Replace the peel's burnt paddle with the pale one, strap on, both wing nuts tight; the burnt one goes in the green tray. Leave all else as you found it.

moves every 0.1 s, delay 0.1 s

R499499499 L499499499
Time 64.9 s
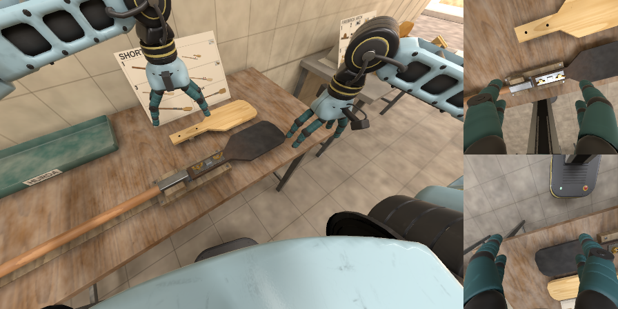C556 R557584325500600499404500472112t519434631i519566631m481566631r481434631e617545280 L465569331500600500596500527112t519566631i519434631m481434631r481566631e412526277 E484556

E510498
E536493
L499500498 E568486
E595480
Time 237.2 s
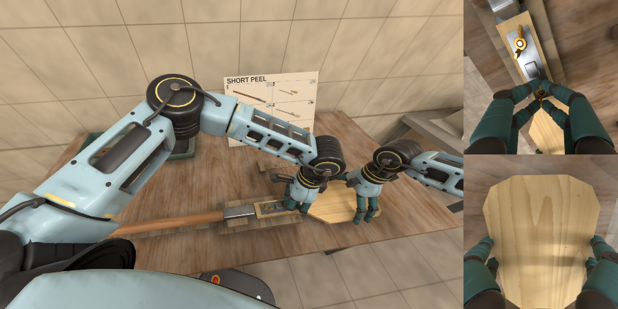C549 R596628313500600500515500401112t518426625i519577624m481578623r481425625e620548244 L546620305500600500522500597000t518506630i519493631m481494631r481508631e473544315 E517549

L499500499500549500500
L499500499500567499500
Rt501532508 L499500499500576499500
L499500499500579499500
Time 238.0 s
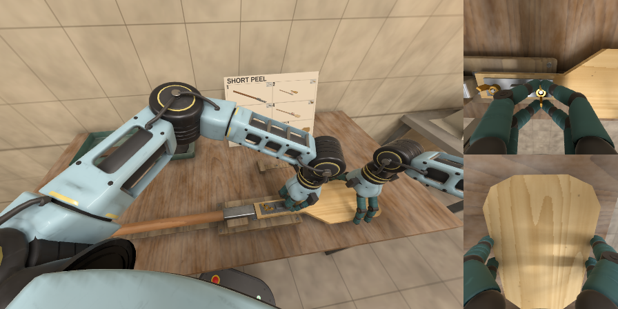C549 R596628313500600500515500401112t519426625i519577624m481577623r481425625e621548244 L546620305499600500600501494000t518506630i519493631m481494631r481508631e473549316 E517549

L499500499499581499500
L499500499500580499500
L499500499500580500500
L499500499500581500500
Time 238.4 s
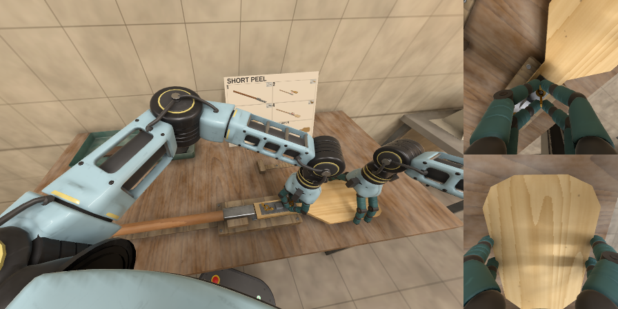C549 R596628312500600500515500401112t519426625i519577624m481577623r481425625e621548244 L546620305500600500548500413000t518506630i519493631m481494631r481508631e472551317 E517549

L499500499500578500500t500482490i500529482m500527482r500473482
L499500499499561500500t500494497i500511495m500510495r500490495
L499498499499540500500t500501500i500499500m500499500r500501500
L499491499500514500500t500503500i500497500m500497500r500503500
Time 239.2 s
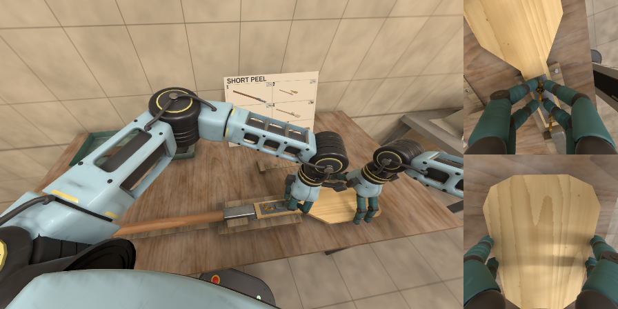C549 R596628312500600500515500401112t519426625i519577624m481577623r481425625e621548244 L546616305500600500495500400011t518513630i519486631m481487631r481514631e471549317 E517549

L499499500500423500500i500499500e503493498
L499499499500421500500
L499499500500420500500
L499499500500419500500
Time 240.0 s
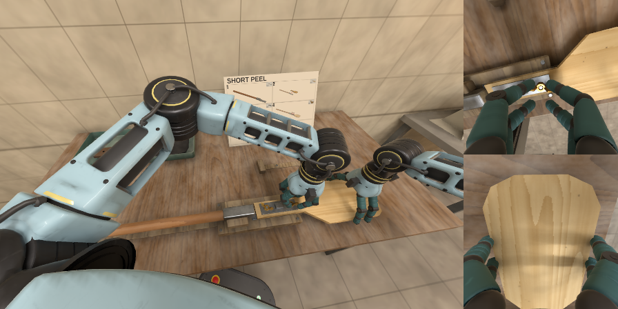C549 R596628313500600500515500401112t519426625i519577624m481577623r481425625e621548244 L546615305500600500597500523016t518516631i519484631m481484631r481516631e472544316 E517549

L499500499500420501500
L499499499500419500500
L499500500500424500500t500495500i500505500m500505500r500495500e504489496
L499508500500446500500
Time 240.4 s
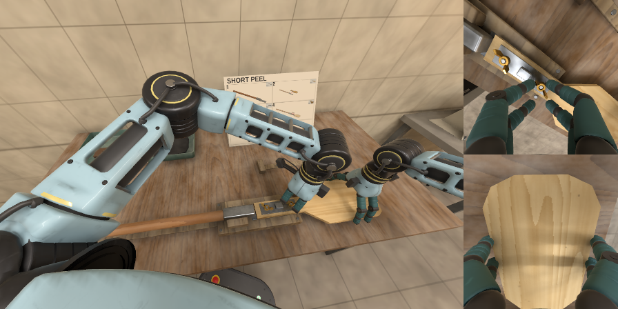C549 R596628313500600500515500401112t519426625i519577624m481577623r481425625e621548244 L546615305500600500553500585015t518516631i519484631m481484631r481516631e472542315 E517549

L499516500t500495500m500505500
L499516500500489500500t500495500i500505500m500505500r500495500
L499510500500502500500t500495500i500505500m500505500r500495500
Rt499532508 L499504499500525500500t500495500i500505500m500505500r500495500
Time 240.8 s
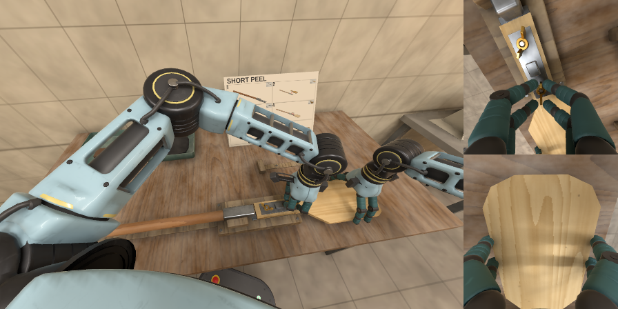C549 R596628313500600500515500401112t519426625i519577624m481577623r481425625e621548244 L546620305500600500520500598002t518508631i519490631m481491631r481509631e474542315 E517549

L499501499500549500500t500501500i500499500m500505500r500501500
L499501499500567500500t500491496i500515493m500513494r500486493
L499501499500576500500t500482489i500528482m500525484r500472482
L499500500500580499500t500475484i500537473m500532475r500462472
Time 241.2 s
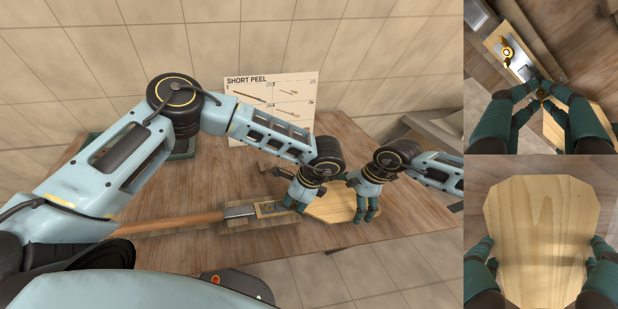C549 R596628313500600500515500401112t519426625i519577624m481578623r481425625e621548244 L546620305500600500573500568000t518506630i519491631m481495631r481509631e473545315 E517549

L499500499500581499500t500477485r500463473
L499499499500581499500t500478486
L499499499500580500500r500464474
L499499499500580500500
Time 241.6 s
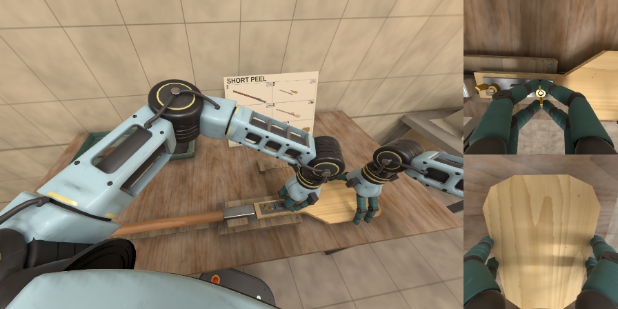C549 R596628313500600500515500401112t519426625i519577624m481578623r481425625e621548244 L546620305500600500599500485000t519505630i519492631m481495630r481508630e473548316 E517549

L499499499500580500500
L499499500499581499500
L499499499499581499500
L499499499500581499500
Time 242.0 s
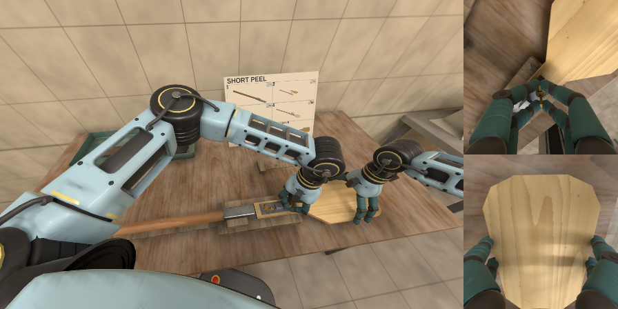C549 R596628312500600500515500401112t519426625i519577624m481578623r481425625e621548244 L546620305500600500560500420000t519505630i519492631m481495630r481508630e472550317 E517549

L499499499500577500500t500483490i500529482m500525483r500472482
L499499499500561500500t500494497i500511495m500509495r500490495
L499498499500540500500t500501500i500499500m500499500r500501500
L499490499500515500500t500503500i500497500m500497500r500503500
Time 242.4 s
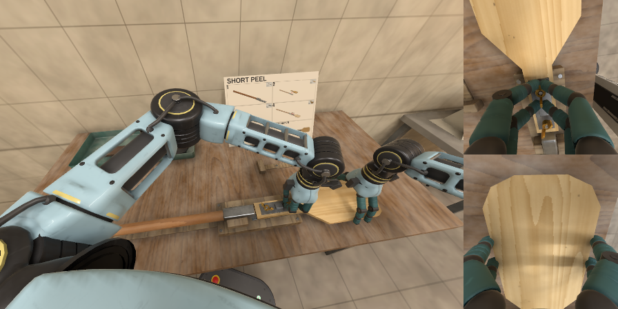C549 R596628312500600500515500401112t519426625i519577624m481578623r481425625e621548244 L546620305500600500485500401000t519506630i519491631m481493630r481509631e472551317 E517549

L499483500500492500500t500505500i500496500m500496500r500505500
L499483500500465500500t500509501i500494500m500492500r500507500e499487499
L499489500500443500500t500507501i500495500r500505500
L499495500500429500500i500497499
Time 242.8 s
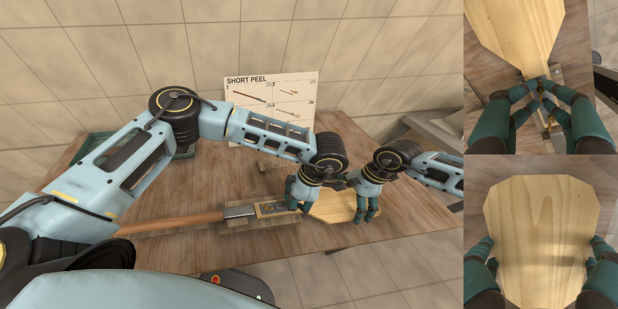C549 R596628313500600500515500401112t519426625i519577624m481577623r481425625e621548244 L546616305500600500498500400012t519513631i519485631m481488631r481515631e472548317 E517549

L499498499500422500500i500499500
L499500499500420500500t500501500
L499500499500420500500
L499500499500420500500
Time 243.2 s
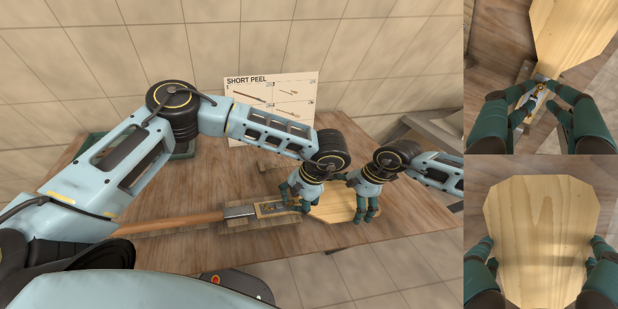C549 R596628313500600500515500401112t519426625i519577624m481578623r481425625e621548244 L546616305500600500574500432016t519516631i519483631m481484631r481516631e472546316 E517549

L499499500500420500500
L499499500500419500500e502490497
L499500500500419500500
L499500499500419500500
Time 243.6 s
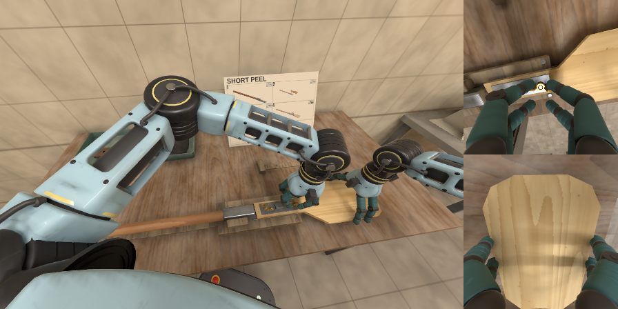C549 R596628313500600500515500401112t519426625i519577624m481578623r481425625e621548244 L546616305500600500597500526017t519516631i519483631m481484631r481516631e472544316 E517549

L499500499500420501500
L499499500500420501500
L499501500500424500500t500495500i500505500m500504500r500496500
L498508500500447500500
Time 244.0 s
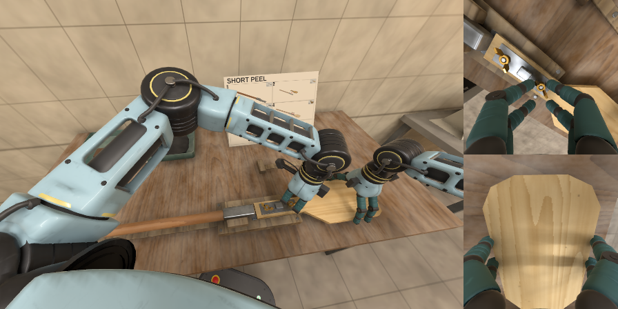C549 R596628313500600500515500401112t519426625i519577624m481577623r481425625e621548244 L546615305500600500550500586017t519516631i519483631m481484631r481516631e473540315 E517549

L498516499500474500500t500495500i500505500m500504500r500496500
L499515499t500495500i500506500m500504500r500496500
Lt500495500i500505500m500504500r500496500
Lt500495500i500506500m500504500r500496500
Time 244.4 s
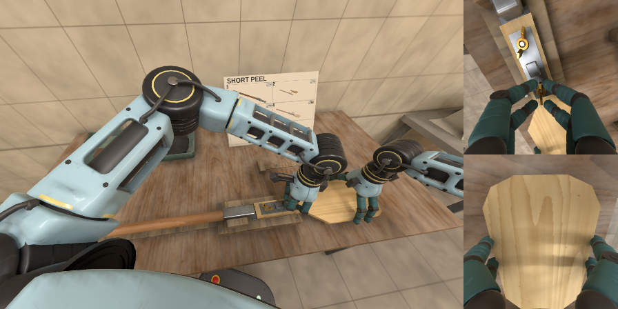C549 R596628313500600500515500401112t519426625i519577624m481578623r481425625e621548244 L546620305500600500519500598003t519509631i519490631m481489631r481512631e474542314 E517549

Lt500499500i500501500m500504500r500501500
Lm500504500r500501500
Lt500498499i500504498m500501500r500498499
Lt500488495i500518491m500513493r500483493
Lt500479488i500531481m500526483r500470483
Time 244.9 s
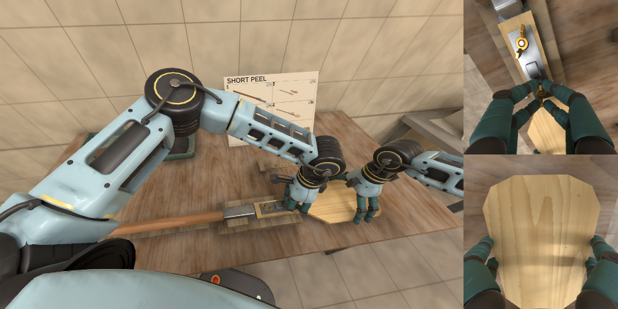C549 R596628313500600500515500401112t519426625i519577624m481577623r481425625e621548244 L546620305500600500520500598001t519508631i519491632m481493631r481511631e474542314 E517549

L499500500500514500500t500474484i500538473m500533475r500464475
L499500499500537500500
L499500499500559500500t500476485r500466476
L499500499500572499500i500537473
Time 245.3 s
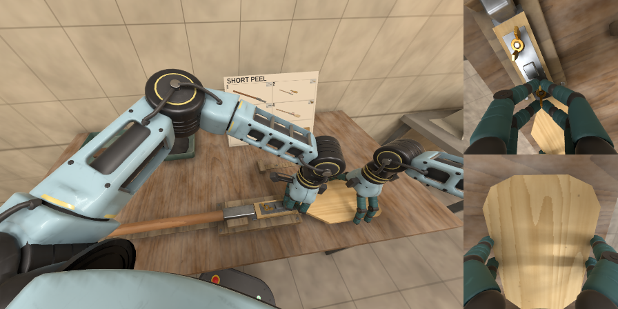C549 R596628313500600500515500401112t519426625i519577624m481578623r481425625e621548244 L546620305500600500549500587000t519506630i519492631m481495630r481508630e474543315 E517549

L499500499500578499500
L499500499500580499500
L499500499500580500500e498507502
L499500499500580500500
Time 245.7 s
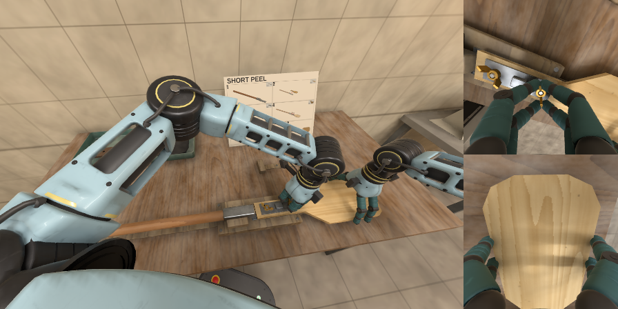C549 R596628313500600500515500401112t519426625i519577624m481578623r481425625e621548244 L546620305500600500596500530000t519506630i519492631m481495630r481508630e473546316 E517549

L499500499500580500500
L499500499500581500500
L499500499500581500500
L499500499499581500500
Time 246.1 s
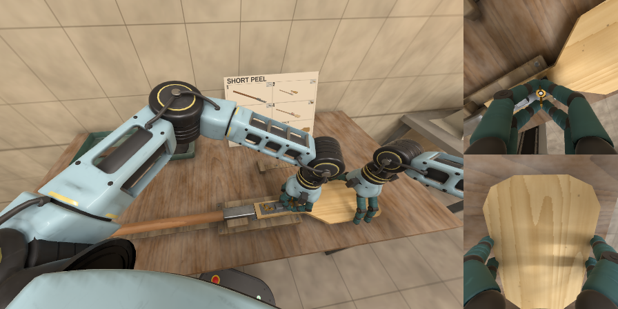C549 R596628312500600500515500401112t519426625i519577624m481578623r481425625e621548244 L546621305500600500583500444000t519506630i519492631m481495630r481508630e473548316 E517549

L499500499499580500500
L499500499499580500500
L499500499500570499500t500487494i500521489m500518490r500481490
L499500499500552499500t500500501i500499500m500501500r500500499
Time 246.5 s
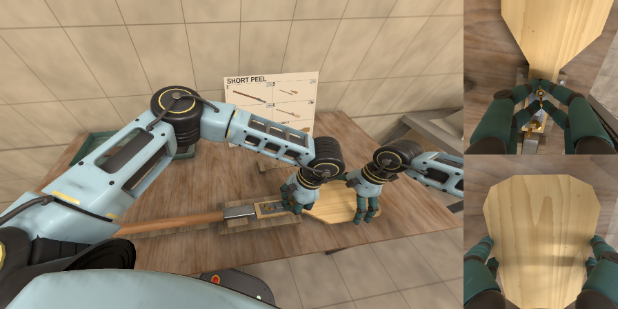C549 R596628312500600500515500401112t519426625i519577624m481578623r481425625e621548244 L546621305500600500509500400000t519506630i519492631m481494630r481508630e472550317 E517549

L499495499500527500500t500502500i500498500m500498500r500502500
L499486499500504500500t500504500i500496500m500496500r500504500
L499482500500478500500t500509499i500494499m500492500r500507500e499488499
L498486500500453500500t500508500i500494499m500492500r500507500e499488499
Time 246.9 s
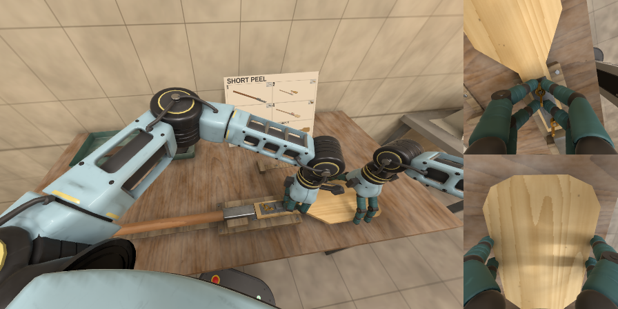C549 R596628312500600500515500401112t519426625i519577624m481578623r481425625e621548244 L546618305500600500480500402005t519509631i519488632m481491630r481512631e472549317 E517549

L498493500500435500500i500496499r500503500e502490498
L499497500499425500500e502492498
L499499500500421500500i500501500
L499499499500420500500i500501500
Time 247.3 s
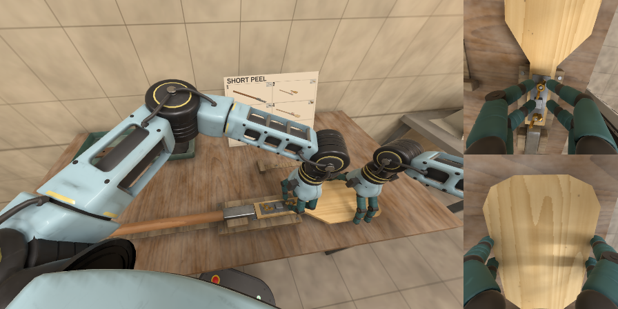C549 R596628313500600500515500401112t519426625i519577624m481578623r481425625e621548244 L546616305500600500547500412016t519516631i519483631m481484630r481516631e472546316 E517549

L499500499500420500500
L499499499500420500500
L499499499500420500500
L499499500500419500500
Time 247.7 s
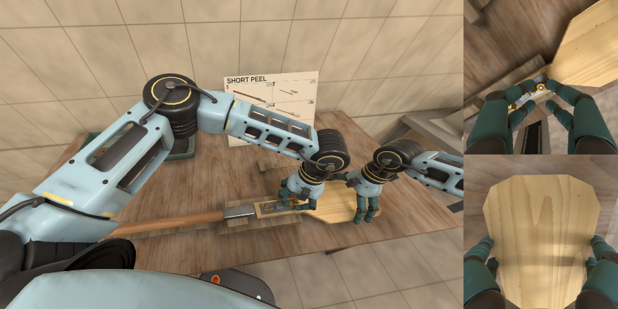C549 R596628313500600500515500401112t519426625i519577624m481578623r481425625e621548244 L546616305500600500598500481016t519516631i519484631m481484631r481516631e472543316 E517549

L499500500500419500500
L499500500500419500500
L499500499500420500500e504488495
L499499499500420501500
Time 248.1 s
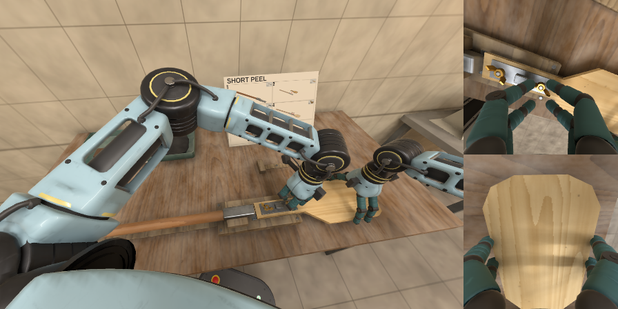C549 R596628313500600500515500401112t519426625i519577624m481578623r481425625e621548244 L546616305500600500576500565016t519516631i519484631m481484631r481516631e473540315 E517549

L499504499500433500500t500496500i500505500m500504500r500496500
L499513500500458500500
L499517500t500496500r500496500
Lt500496500i500505500m500504500r500496500
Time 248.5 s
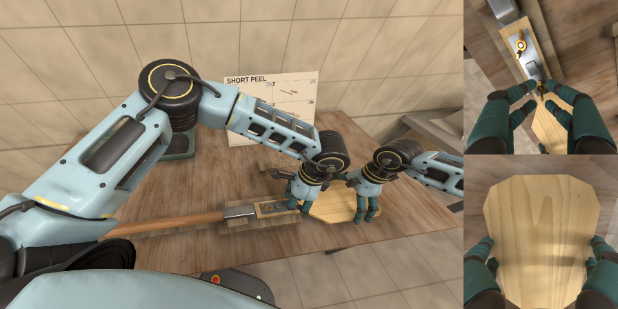C549 R596628313500600500515500401112t519426625i519577624m481577623r481425625e621548244 L546618305500600500519500598009t519512631i519488631m481487631r481513631e474539314 E517549

L499506500500512500500t500496500i500505500r500496500
L499502499500537500500t500496500m500504500r500496500
L499501500500559500500t500496500i500499500m500504501r500501500
L499500500500572500500t500501500r500501500
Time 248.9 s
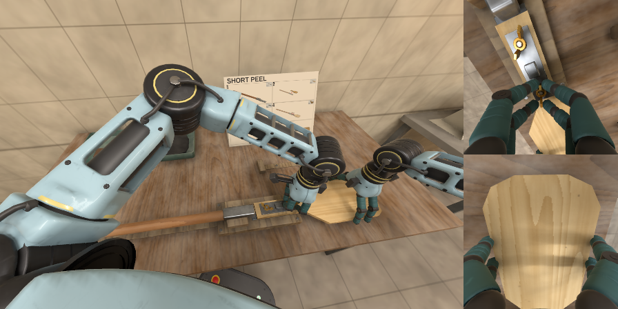C549 R596628313500600500515500401112t519426625i519577624m481577623r481425625e621548244 L546620305500600500537500593002t519508631i519490632m481491631r481510631e474541314 E517549

L499500499500578500500t500501500m500504500
L499500499500580499500t500495498i500510497m500507497r500491497
L499500499500580500500t500485492i500525487m500520488r500476488
L499500500500580499500t500477487i500536477m500530478r500465478
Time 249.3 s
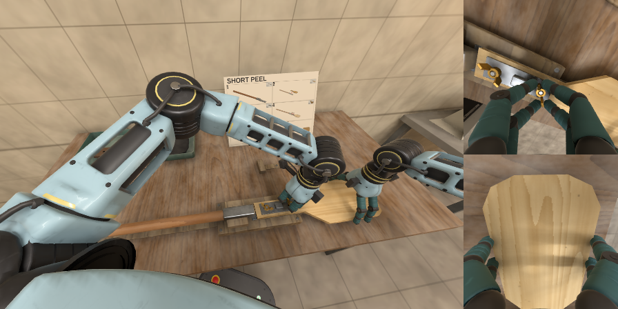C549 R596628313500600500515500401112t519426625i519577624m481578623r481425625e621548244 L546620305500600500594500533000t519506630i519490631m481495631r481511631e473545315 E517549

L499500500500580500500t500477486i500536474m500532475r500464475
L499499500500581500500
L499499500500581500500e499504501
L499499500499581499500i500536474
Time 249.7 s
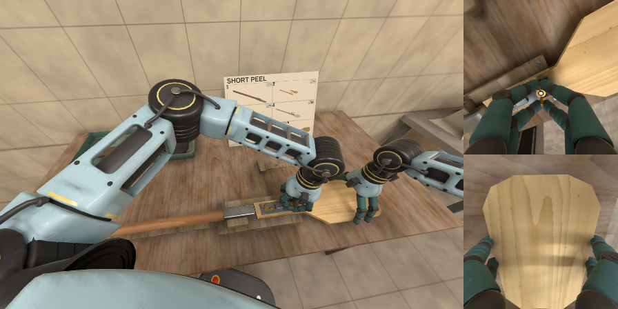C549 R596628313500600500515500401112t519426625i519577624m481578623r481425625e621548244 L546621305500600500585500447000t519505630i519491631m481496630r481509631e473547316 E517549

L499499499499580499500
L499499499500580500500
L499499499500570500500t500489494i500520489m500518490r500480490
L499499499500552500500t499500500i500499500m500499500r500501500
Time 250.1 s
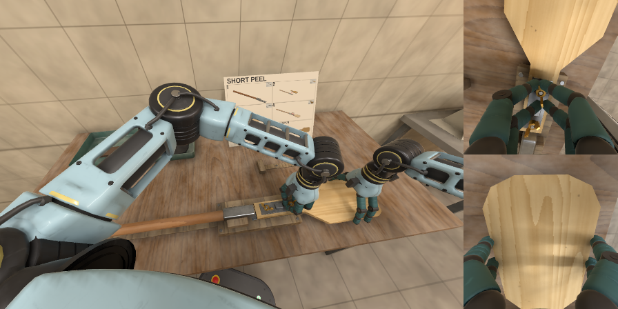C549 R596628313500600500515500401112t519426625i519577624m481578623r481425625e621548244 L546621305500600500513500401000t519505630i519491631m481496630r481509631e472549316 E517549

L499494499500527500500t500502500i500498500m500498500r500502500
L499486499500503500500t500504500i500496500m500496500r500504500
L499482500500478500500t500508500i500495499m500492500r500506499
L499486500500453500500t500508501i500495499m500491500r500506499
